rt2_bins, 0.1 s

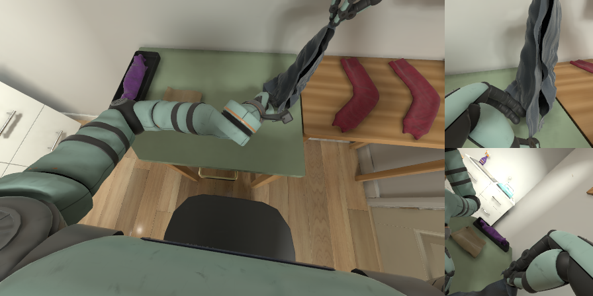R 522 -142 1034, 7 34 -94, 19 92 34, 0, tips 11 35 105, 19 37 104, 3 42 106. L 470 -99 823, 12 -66 -74, -98 -18 0, 30, tips 13 -17 104, 18 -60 105, 3 -61 105. Base. Camera 208 8 1203, 33 8 -94, 13 -99 -4

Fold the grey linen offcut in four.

0 128 128 128 128 128 128 255 128 128 128 128 128 128 128 128 128 128 127 127 128 128 128 158 128 128 128 128 128 128 128 128 128 128 128 128
